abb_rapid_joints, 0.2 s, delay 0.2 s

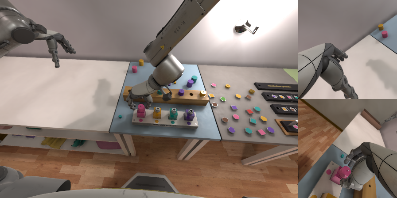R joints 131 23 -131 110 -129 -12 -113, 449 72 92, 1 0 -100, 1 100 0, 44, tips 14 21 134, 26 81 136, 7 81 135, -11 43 71. L joints 35 78 -14 118 68 -83 41, 608 443 234, 0 0 -100, -100 0 0, 104, tips 9 10 133, 25 -112 135, 6 -113 135, -11 -113 131. Torso joints 624. Base. Camera 131 11 538, 64 5 -77, 7 -100 0
T_ROB_R: MoveAbsJ [130.8,23.1,-130.8,109.6,-129.0,-12.1,-113.5], vmax, fine, tool0;
T_ROB_R: g_MoveTo 44.3;
T_ROB_R: Set_thumb [13.6,20.5,134.2];
T_ROB_R: Set_index [25.9,80.9,135.5];
T_ROB_R: Set_middle [6.8,81.0,135.3];
T_ROB_R: Set_ring [-10.5,43.5,71.0];
T_ROB_L: MoveAbsJ [34.8,78.2,-13.9,118.2,68.1,-82.6,40.8], vmax, fine, tool0;
T_ROB_L: g_MoveTo 103.7;
T_ROB_L: Set_thumb [8.8,9.9,133.1];
T_ROB_L: Set_index [24.9,-112.5,134.8];
T_ROB_L: Set_middle [6.5,-112.6,135.3];
T_ROB_L: Set_ring [-11.4,-113.2,131.3];
Set_torso [623.7];
Set_base [0.0,0.0,0.0];

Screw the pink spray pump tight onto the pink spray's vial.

T_ROB_R: MoveAbsJ [131.2,22.6,-131.2,109.3,-129.1,-12.7,-112.8], vmax, fine, tool0;
T_ROB_R: g_MoveTo 37.3;
T_ROB_R: Set_thumb [14.6,25.5,134.2];
T_ROB_R: Set_index [25.9,75.9,135.5];
T_ROB_R: Set_middle [6.8,76.0,135.3];
T_ROB_R: Set_ring [-10.5,43.5,71.1];
T_ROB_L: MoveAbsJ [34.7,78.2,-13.9,118.3,68.1,-82.5,40.8], vmax, fine, tool0;
Set_base [0.1,-0.1,0.0];
